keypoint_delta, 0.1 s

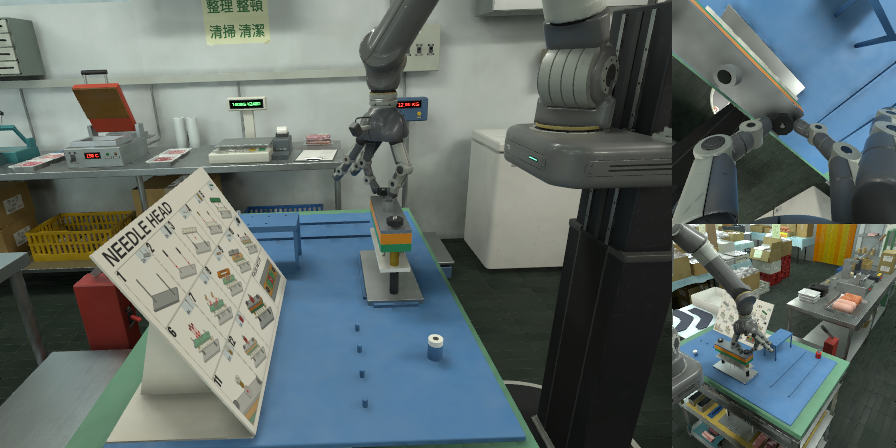R 98 264 941, 0 100 0, -68 0 73, 28, tips 0 -29 176, 30 121 161, 0 23 179, -30 121 160. Base. Camera 458, -1 35 94, 100 3 0

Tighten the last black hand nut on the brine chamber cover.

R500500500479500506521500493t500509497i500500499m500491496r500499500 B500500500
